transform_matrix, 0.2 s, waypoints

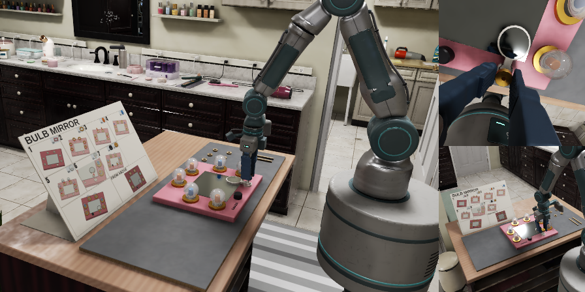R 389 180 76, 4 -6 -100, 42 -90 7, 25. Base. Camera -321 1061 609, 65 -67 -37, -70 -71 6
matrix: 0.907 0.420 0.035 0.389 0.422 -0.905 -0.065 0.180 0.005 0.073 -0.997 0.076; gripper: 0.025
base: 0.000 0.000 0.000

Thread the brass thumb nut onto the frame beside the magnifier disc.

matrix: 0.907 0.419 0.036 0.390 0.421 -0.905 -0.063 0.180 0.006 0.072 -0.997 0.072; gripper: 0.015
